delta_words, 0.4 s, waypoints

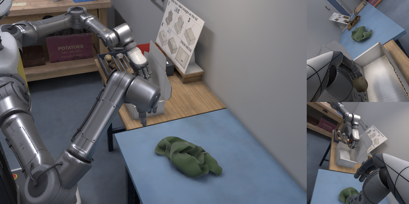R 1 652 782, 2 99 14, 15 -14 98, 43, tips 14 21 134, 25 81 136, 6 81 135, -11 81 131. L -29 793 1240, 17 98 11, -60 2 80, 35, tips 14 -24 134, 25 -74 135, 7 -77 135, -11 -72 131. Base. Camera 924, 3 60 80, 100 -4 0

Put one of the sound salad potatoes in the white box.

R away 1 tipaway 0t500500500i500500500m500501500r500500500 L right 39 down 43 near 60 tipaway 2 cw 15 tipright 1 close 14t500490498i499505499m500503499r500501500 B500500500
